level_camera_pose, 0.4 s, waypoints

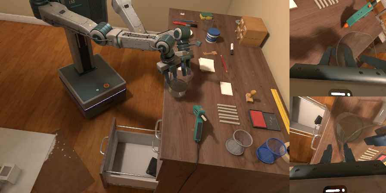R 190 734 723, 29 95 -14, 88 -20 43, 30. L 277 735 781, 21 76 -62, -71 -32 -63, 33. Camera 1583, 5 77 63, 100 -7 0
R548683431529595486588480543030 L569684445521576438429468437033

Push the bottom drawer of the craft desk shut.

R548681431 L569681445
